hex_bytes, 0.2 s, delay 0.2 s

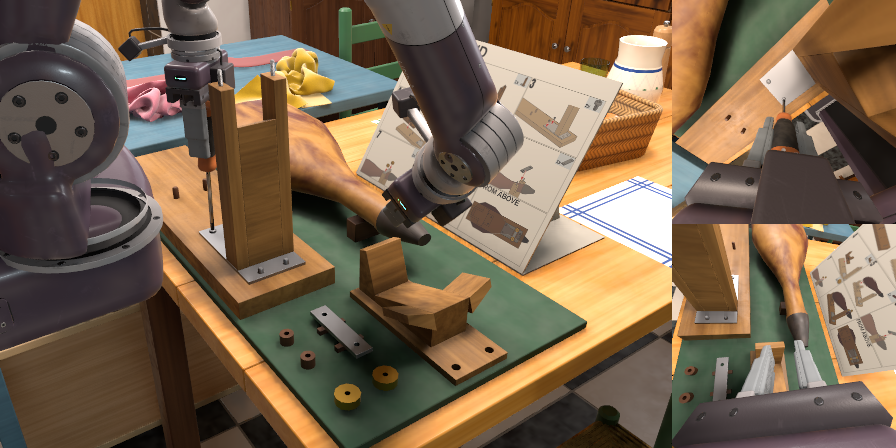R 85 387 725, -20 67 71, 78 -33 53, 30. L -186 360 864, -1 100 0, -27 0 -96, 30. Base. Camera 1310, 0 50 87, 100 1 0

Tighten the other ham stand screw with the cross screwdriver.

800800800800800800AE380080B800800801B0CFFF800800800
